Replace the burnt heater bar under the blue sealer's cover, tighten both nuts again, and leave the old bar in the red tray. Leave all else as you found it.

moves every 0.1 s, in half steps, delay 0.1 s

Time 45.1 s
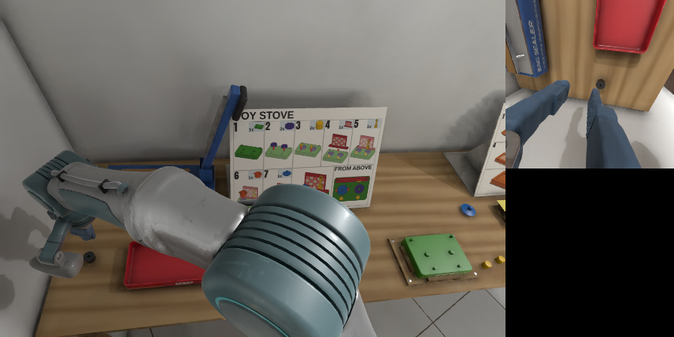C551 R427656330473594519480514403034e519553272

R566486589486576526500
R570494593477576513500
R570500593471572502500
R569506591467564489500
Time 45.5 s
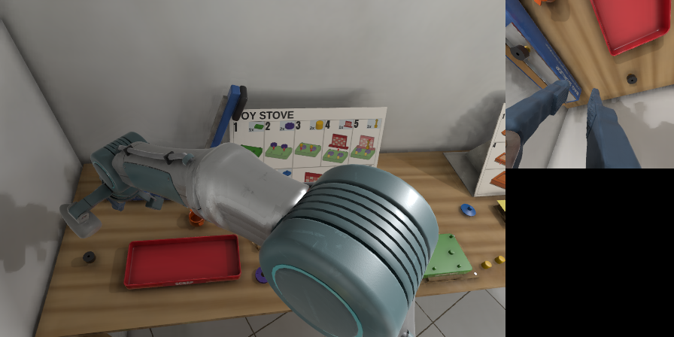C551 R441654348471593523431496428034e525553278

R567510588466556478500
R559512577468542473500
R550510562472530473500
R536506541481518480500
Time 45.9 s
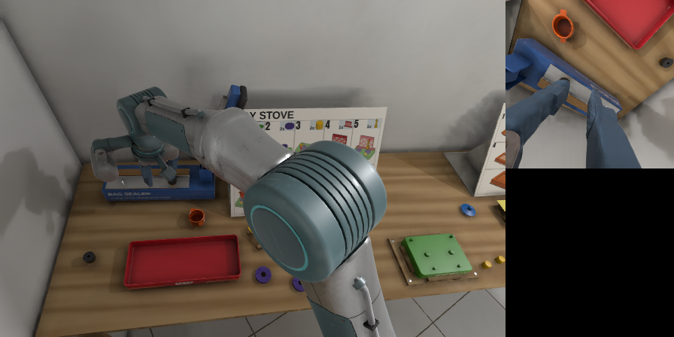C551 R454656366491599508409495460034e519565295

R522504524488508487500
R510500508495502492500
hold
hold
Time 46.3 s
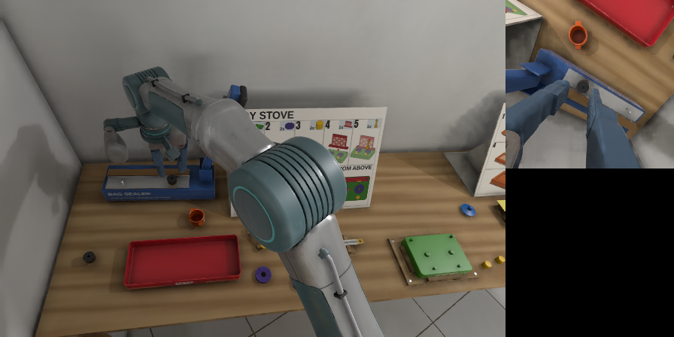C551 R458657371500600500406500466034e517570299

hold
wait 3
R499498497
hold
hold
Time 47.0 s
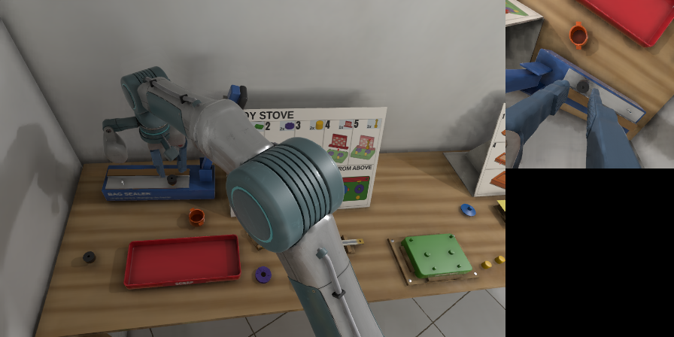C551 R458657371500600500406500465034e516570299

hold
R503502499
R503508497
R503520497
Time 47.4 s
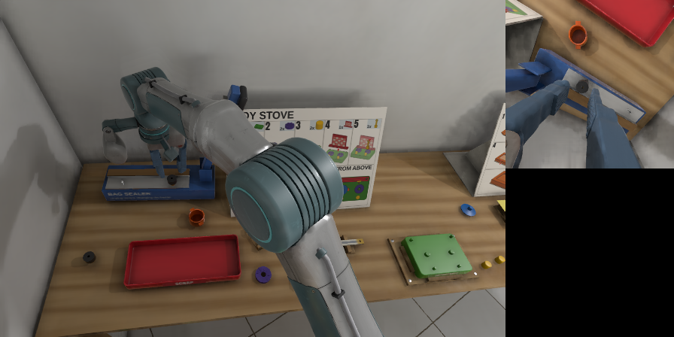C551 R458659371500600500406500465034e516570300

R503528497
R501532498
R503530499
R503528499
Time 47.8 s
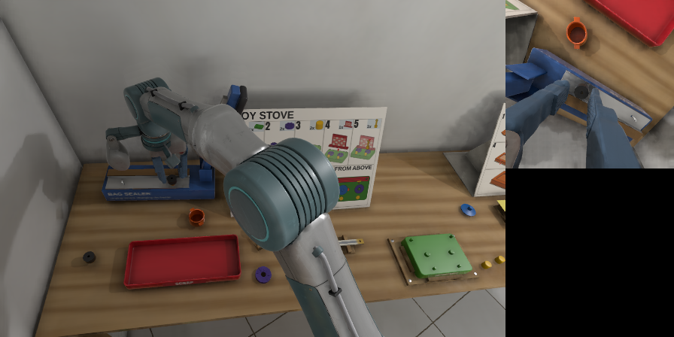C551 R458665370500600500406500465034e516572301

R504522500
R503512499
R503504499502500501482
hold
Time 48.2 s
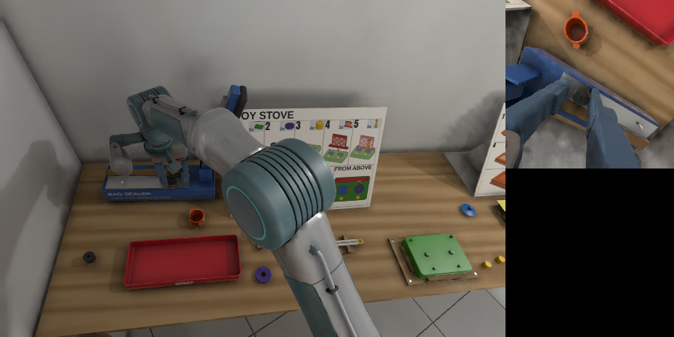C551 R458669371500600500406500465034e515572301

R503498499500500500500
hold
R501498498
hold
R501498498500496500500
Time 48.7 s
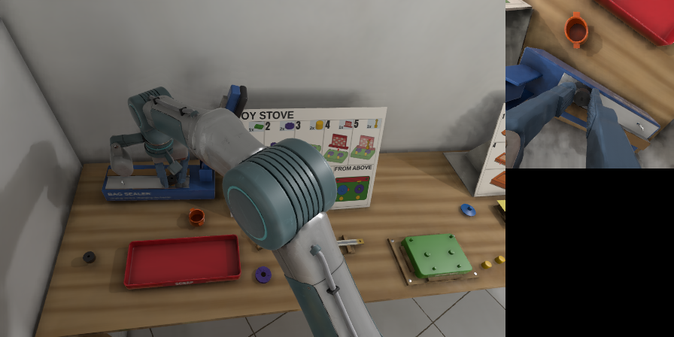C551 R458669371500600500406500465024e515572301

R501498496500476500490
R505498493500450500500
R508498492500422500500
R510498492500404500500
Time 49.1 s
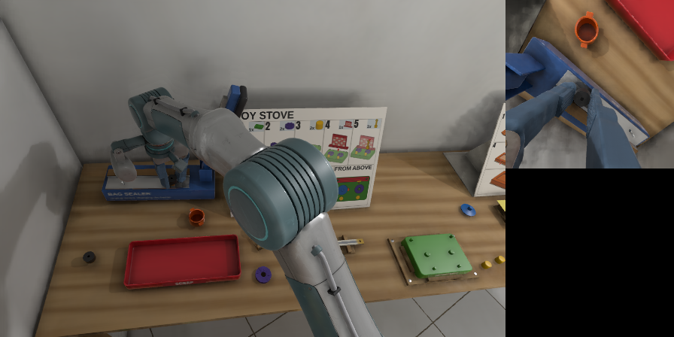C551 R459669370500600500423500436024e516572301

R511498493500398500500
R510498494500396500500
R511498496503396501500
R512498498503396501500
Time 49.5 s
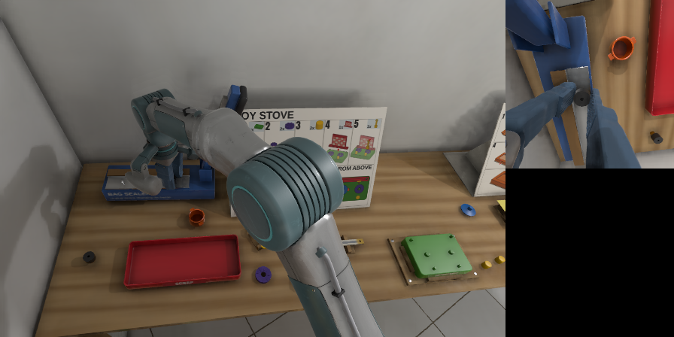C551 R461669369500600500487500401024e517570300

R512498500502396500500
R512498503502394498500
R511498505502394499500
R511498505503398499500
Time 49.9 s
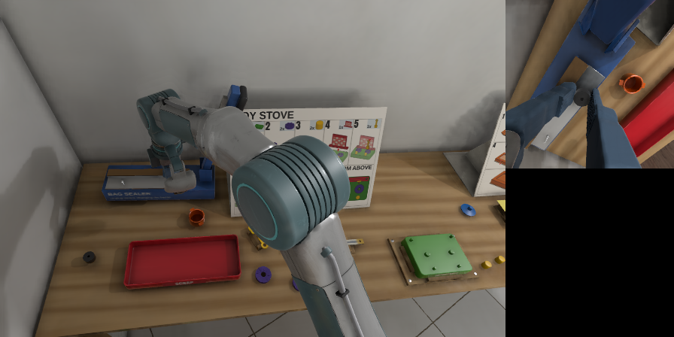C551 R463669369500600499560499420024e518570300

R508498506503414500500
R505498506503434500510
R504498502503462501507
hold
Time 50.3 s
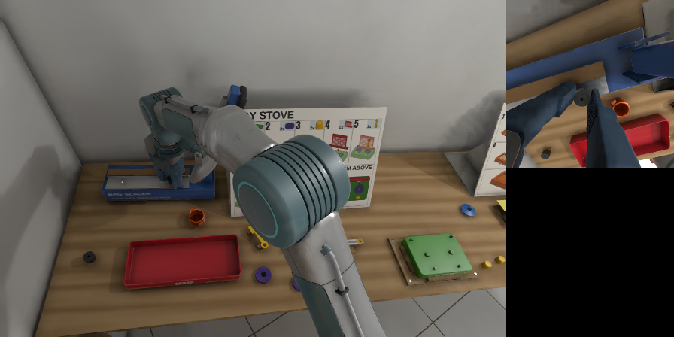C551 R464669370500600499591499458024e519570301

hold
R501498497500506500500
R502496495500528500500
R502494490500556500500
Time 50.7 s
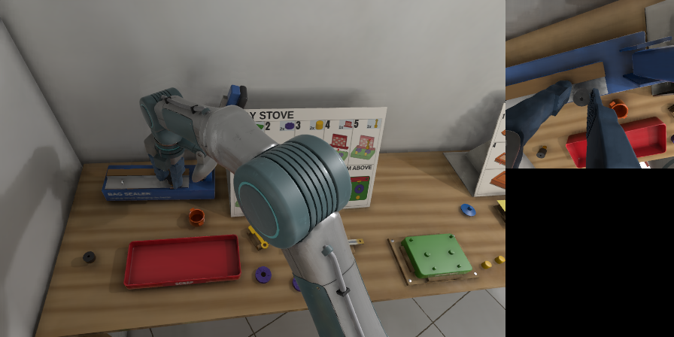C551 R464669370500600500587500451031e519569300

R498494488500586500500
R492494489500606500500
R487496490500614500500
R485498493500616500500
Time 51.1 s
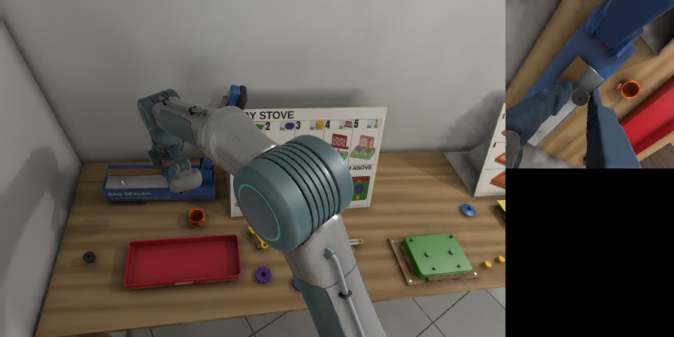C551 R463668368500600500534500406031e518569299

R486498497497616501500
R486498500498616502500
R488498503500618500500
R489498505500618500500
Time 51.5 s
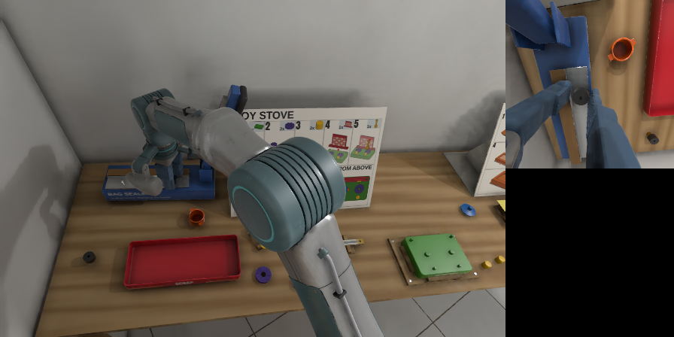C551 R460668368500600500452500412031e516570300

R490498510500616500500
R494500511500612500500
R498502509500596500500
R501500507499574502485
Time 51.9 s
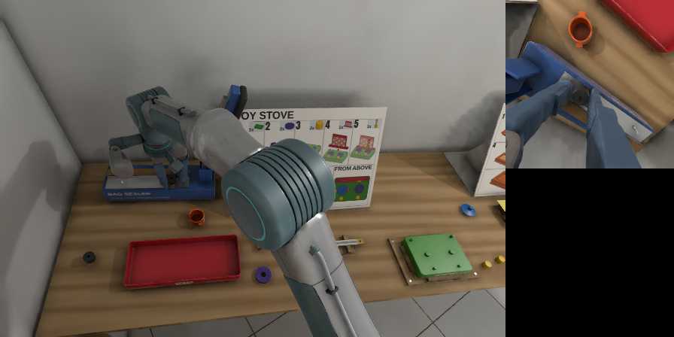C551 R458669371501600500404501473031e515573301

R503496505499542502500
hold
R502496498502502500500
R500496498502496500500
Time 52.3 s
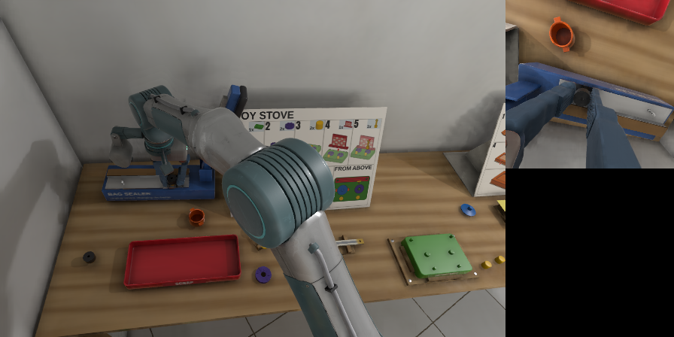C551 R458669371500600500400500491024e515573302

R502496496502472500500
R503496492500444500500
R506496491500414500500
R507496490501394498500
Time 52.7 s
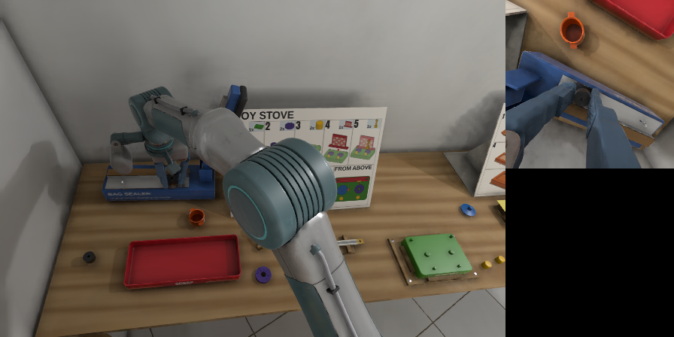C551 R459669370499600500410499456024e516572301

R510496489503386499500
R512496491503384500500
R513496494502384499500
R514496497501384497500
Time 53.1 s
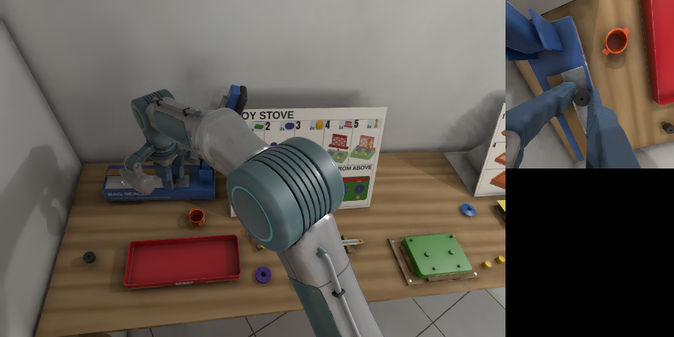C551 R460669369499600500473500404024e517570300

R515496500501384498500
R514496501502382500500
R514496504502382500500
R512496507503386499500
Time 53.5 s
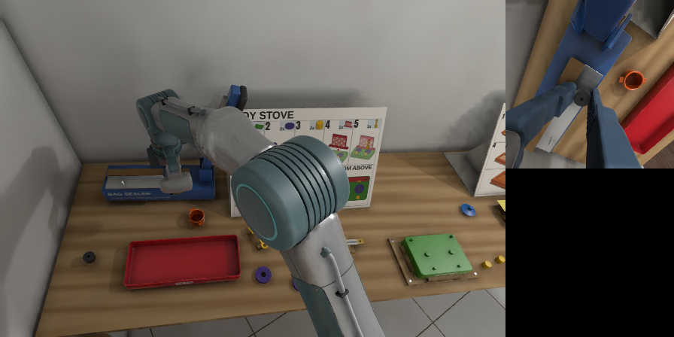C551 R463669369499600499555499416024e518569300

R510496507503404499500
R506496506503426500500
R504496502503458500500
R503496501
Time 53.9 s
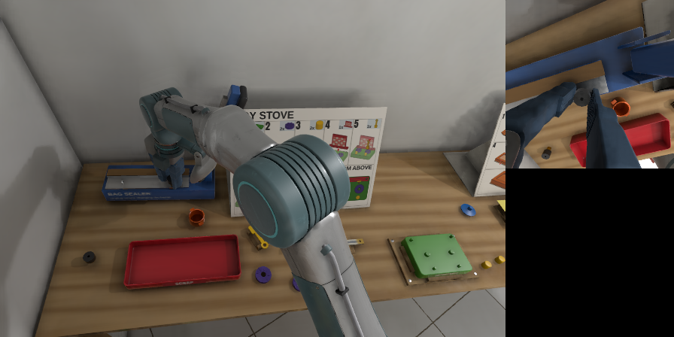C551 R464669370500600499590499457024e519570301

hold
hold
R502496499500500500510
R502496499500500500507
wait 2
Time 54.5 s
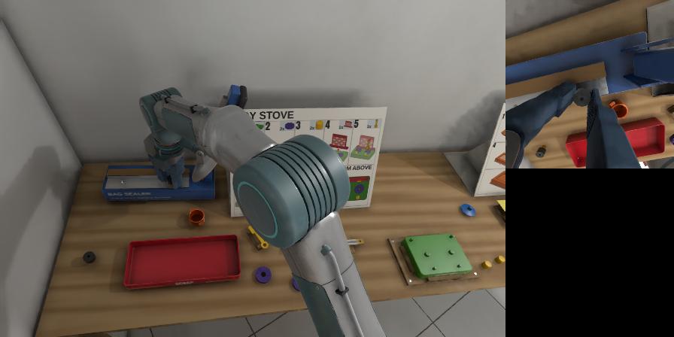C551 R464669370500600499591499458030e519570301

hold
hold
R500498496503516501500
R501496493500542500500
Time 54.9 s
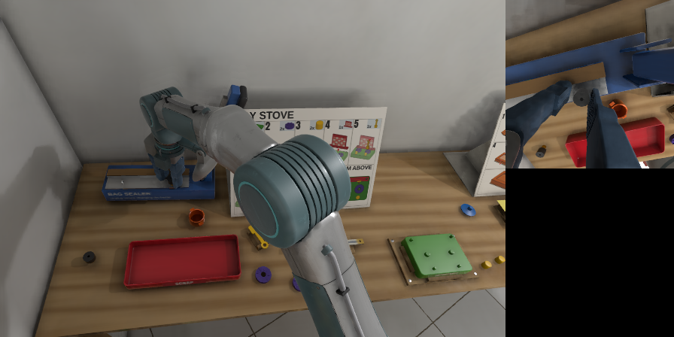C551 R464669370500600500589500454031e519569300

R499494489500570500500
R495496489500596500500
R490496488500612500500
R487496490499616502500
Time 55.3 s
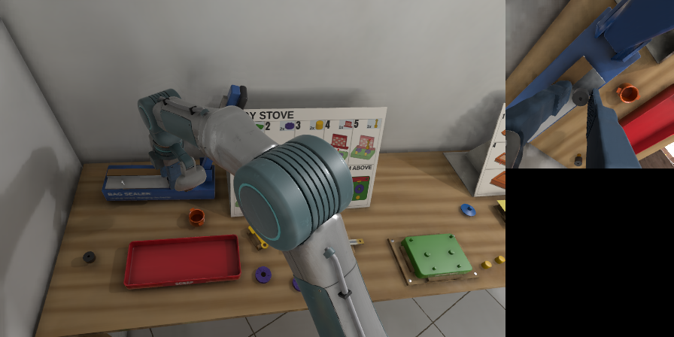C551 R463668369500600500544500410031e518569299

R487498496499616502500
R486498499498616500500
R486498502498616500500
R489498504500616500500
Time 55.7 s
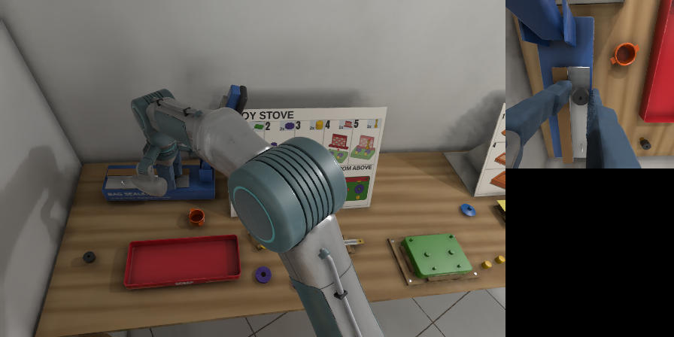C551 R460668368500600500462500408031e517570300

R490498508500618500500
R491498508500618500500
R496500510499606501500
R499500509499586502500
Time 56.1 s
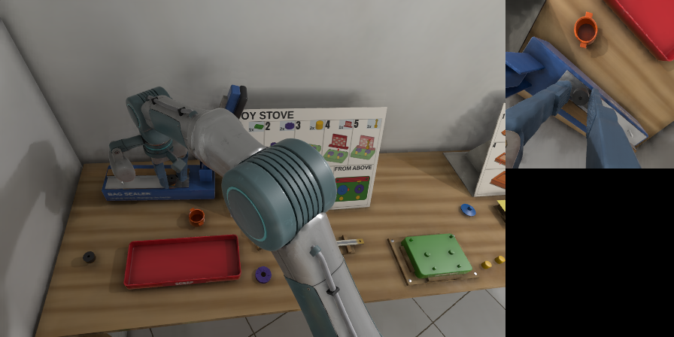C551 R458669370500600500406500466031e515572301

R502500507500558500485
R502498502502526500500
hold
hold
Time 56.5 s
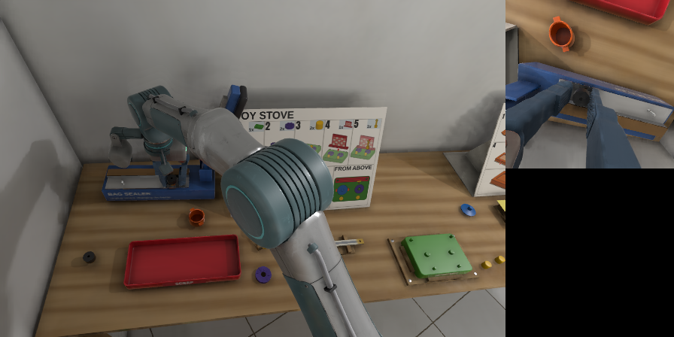C551 R458669372500600500400500491024e515573302

hold
R500494498500500500500
R500494496500486500500
R503494494500458500500
R505494491500428500500
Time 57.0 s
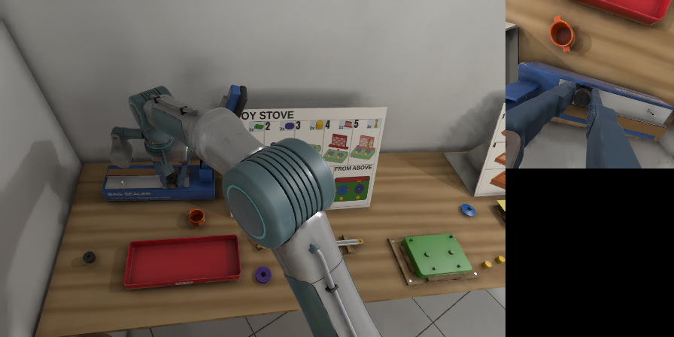C551 R458669371500600500401500484024e515573301

R507494489502404500500
R509494488502390501500
R511494490501384498500
R513496493501382499500
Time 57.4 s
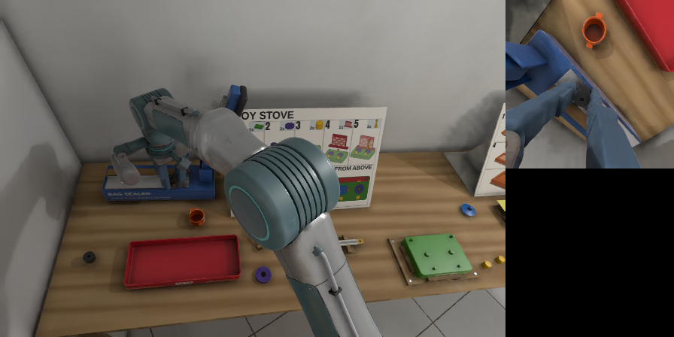C551 R459669369499600500436500423024e517571300

R514496496502384499500
R514496499502384499500
R514496500502384498500
R514496503502382498490
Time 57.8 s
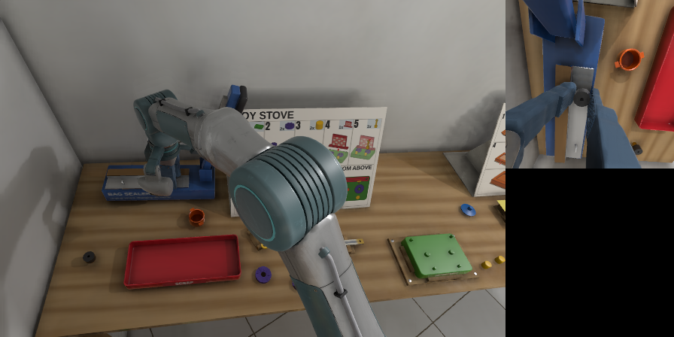C551 R462669369499600499515499401024e518570300

R513496506502382499500
R510496507503394499500
R508496506503414500500
R504496505503442500510
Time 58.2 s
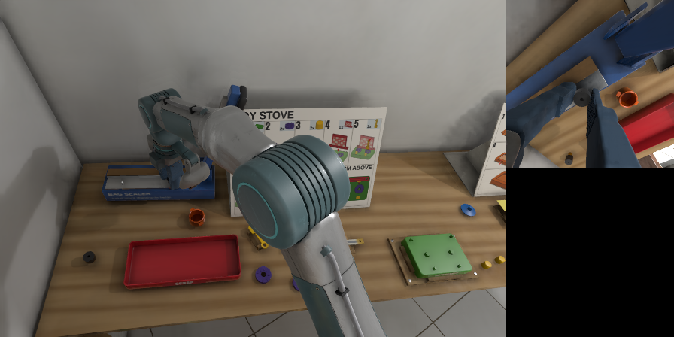C551 R464669370500600499581499442024e518570301

R504496502503474501507
hold
hold
R500496496500516500500
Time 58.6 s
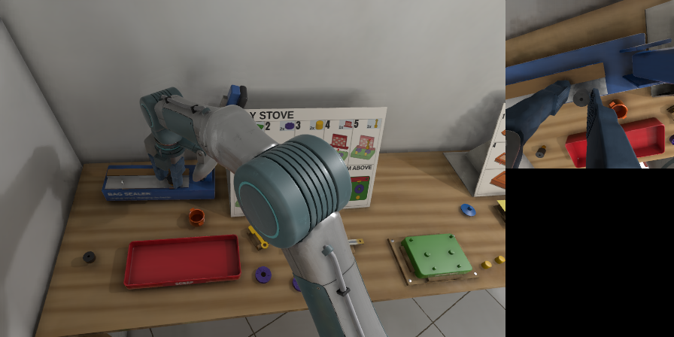C551 R464669371500600500591500458031e519570300

R500494491500540500500
R498494487500570500500
R494496487500598500500
R491496489500612500500
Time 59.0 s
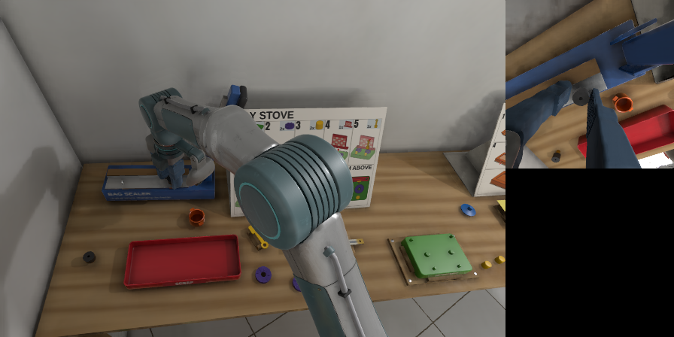C551 R464668369500600500570500428031e519569299

R488498493499616502500
R487498496499616502500
R486498499498616500500
R486496502498616500500
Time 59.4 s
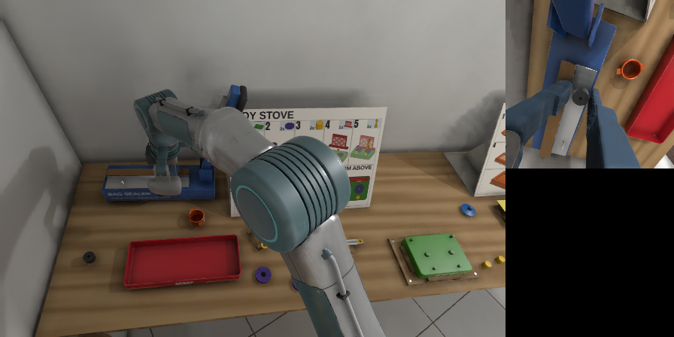C551 R461668368500600500493500400031e517570299

R489498504500618500500
R490498506500618500500
R491500508500616500500
R496502510499606501500
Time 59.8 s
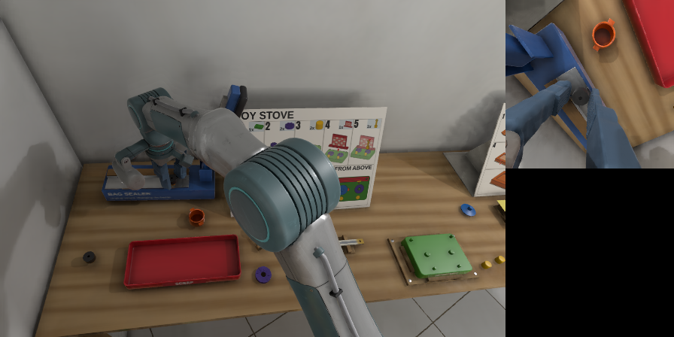C551 R458668369500600500420500440031e515572301

R501500510499586502500
R504498508502558501485
R502496502502526500500
hold
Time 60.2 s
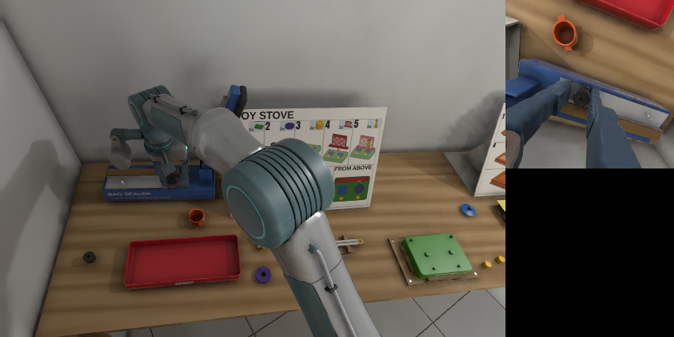C551 R458669372500600500400500491025e515573302

R500496498500500500500
R500496496500484500500
R503496494500458500500
R505496491500428500500
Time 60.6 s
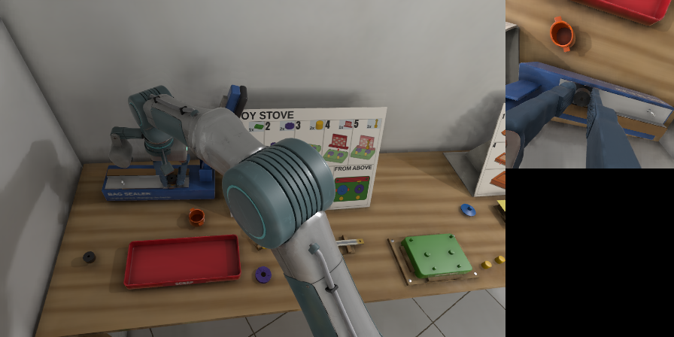C551 R458669371500600500401500484024e515573301

R507496489502404500500
R509496488502390501500
R511496490500384500500
R513496493501384499500
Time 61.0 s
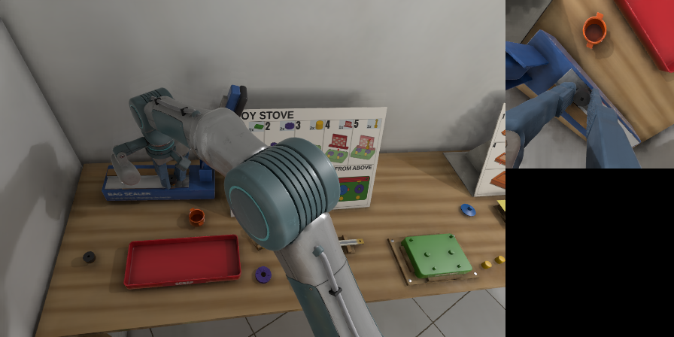C551 R459669369499600500436500423024e517571300

R514496496502384499500
R514496499502384499500
R514496500502384500500
R514496503502384500500
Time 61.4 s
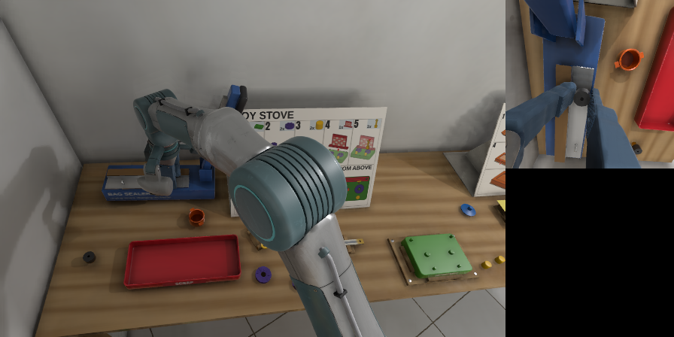C551 R462669369499600499515499401024e518570300

R513496506502384499500
R510496507503394499500
R508496506503412500500
R505496506503442500500
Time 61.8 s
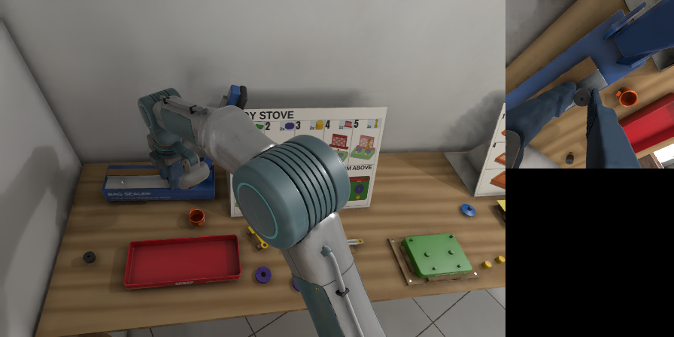C551 R464669370500600499581499442024e518570301

R504496502503474501500
hold
hold
R502496499501500502510
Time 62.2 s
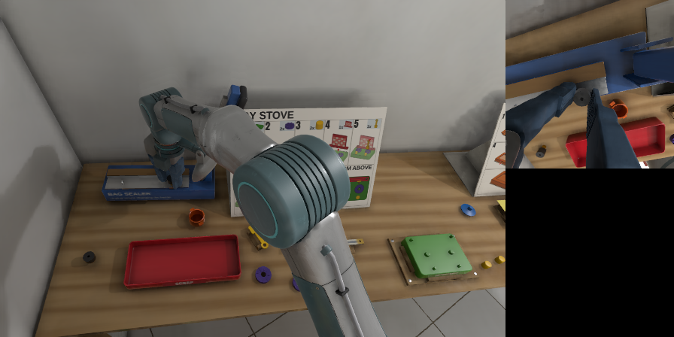C551 R464669370500600499591499458024e519570300

R502496499501500502507
hold
hold
R501498497500506500500
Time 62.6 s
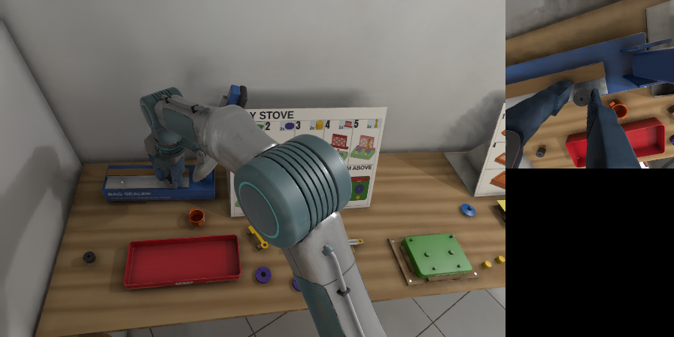C551 R464668370500600500591500458031e519569300

R502496495500528500500
R502494490500556500500
R498494488500584500500
R491496487500604500500
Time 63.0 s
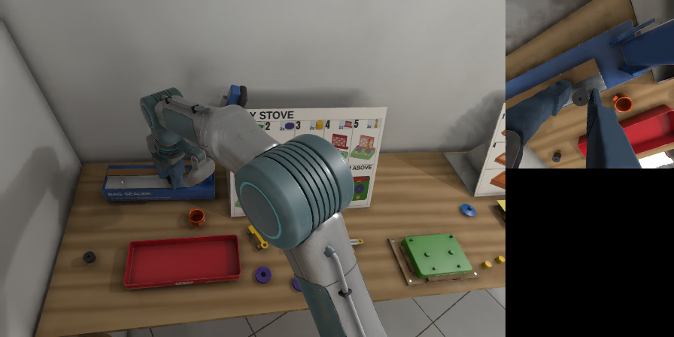C551 R464668369500600500569500428031e519569299

R487498490500614500500
R485498493498618499500
R486498497498618499500
R486498500500616502500
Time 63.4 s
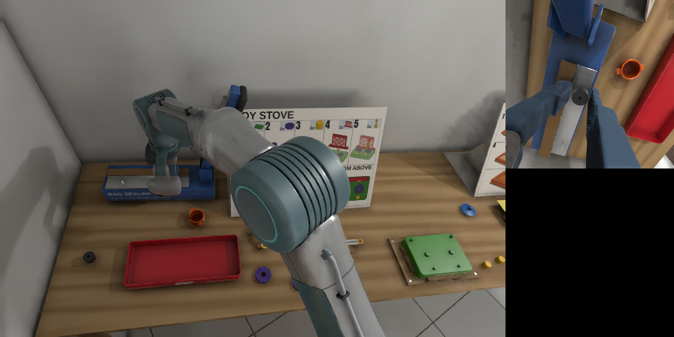C551 R461668368501600500492500400031e517570299

R488496503500616502500
R489498505498616501500
R491500509498616501500
R494502511500614500500
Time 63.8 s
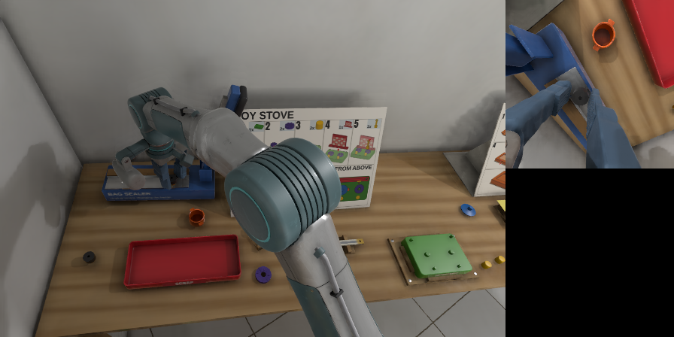C551 R458668369500600500420500440031e516572301

R497498510500598500500
R501498507500574500485
R503498505500542500500
hold
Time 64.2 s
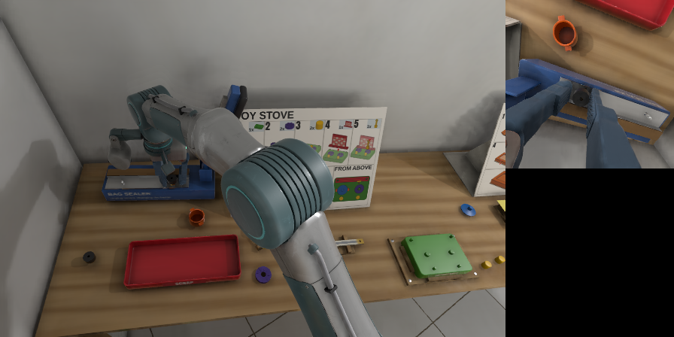C551 R458669371500600500400500491024e515573302

hold
R500496498502494500500
R502496496502472500500
R503496494502444500500
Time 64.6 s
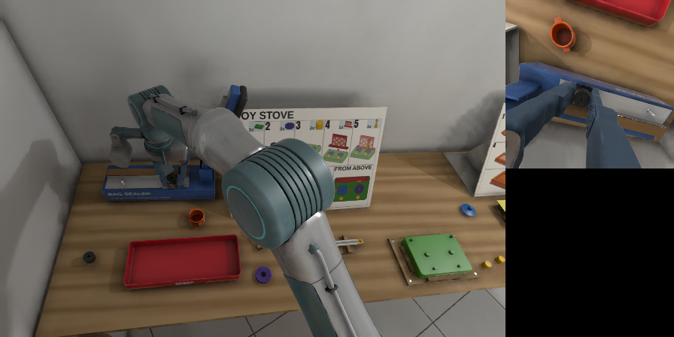C551 R458669371500600500401500484024e515573302

R506496491502414500500
R507496490500394500500
R510496489500384500500
R512496491500384500490
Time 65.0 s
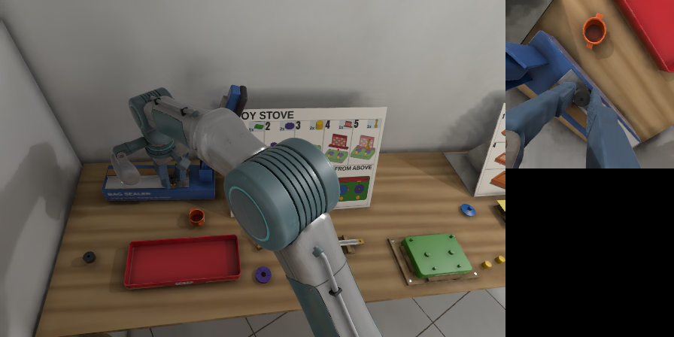C551 R459669369500600500436500423024e516571300

R513496494500384500500
R514496497502384499500
R515496500502382499500
R514496501502382500500
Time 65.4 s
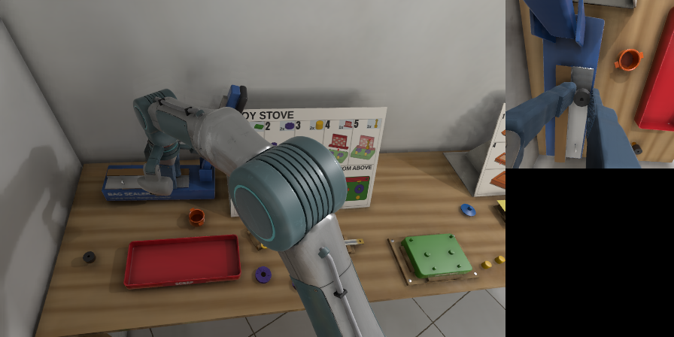C551 R462669369500600499515499401024e518570300

R512496504502384500500
R510496506502388501500
R508496505503404499500
R506496506503426500510
